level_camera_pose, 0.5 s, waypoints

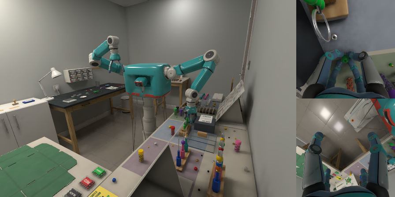R -249 98 1099, 0 100 0, 85 0 -53, 126, tips 0 -73 123, 72 0 123, 0 72 123, -72 0 123. L 292 483 939, -1 100 -1, -100 -1 -8, 17, tips 0 14 123, 15 0 124, 0 -17 123, -15 0 124. Base. Camera 496, -1 29 96, 100 5 0
R438525525500600500585500447126t500500500i500500500m500500500r500500500 L573621485499600499400499492017t500500500i500500500m500500500r500500500 B500500500

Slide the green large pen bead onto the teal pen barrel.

L573621485499600499400499492000t500492496i489500494m500511495r510500494
